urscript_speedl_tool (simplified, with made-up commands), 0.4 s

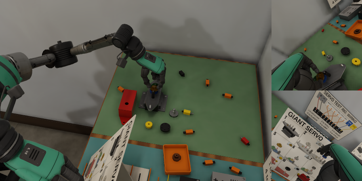R -179 592 300, 0 100 0, 98 0 -22, 96, tips 15 -12 123, 21 106 124, 4 106 125, -13 107 122, -28 104 102. L 58 759 748, 4 100 -1, -98 4 21, 9, tips 15 -29 124, 15 -64 126, 7 -43 69, -10 -42 61, -22 -40 55. Base. Camera 1645, -1 72 69, 100 1 0

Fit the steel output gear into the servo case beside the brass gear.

right: speedl(in_tool([0.000, 0.000, 0.000, 0.00, 0.00, 0.00]), a=5)
right: rq_move(0)
right: set_thumb([0.000, 0.000, 0.000])
right: set_index([0.000, 0.000, 0.000])
right: set_middle([0.000, 0.000, 0.000])
right: set_ring([0.000, 0.000, 0.000])
right: set_little([0.000, 0.000, 0.000])
left: speedl(in_tool([-0.002, 0.000, -0.019, 0.00, 0.00, 0.00]), a=5)
left: rq_move(237)
left: set_thumb([0.000, -0.008, 0.000])
left: set_index([0.002, 0.002, -0.001])
left: set_middle([-0.002, 0.000, 0.004])
left: set_ring([0.000, 0.000, 0.003])
left: set_little([0.000, 0.000, 0.004])
set_base([0.000, 0.000, 0.000])
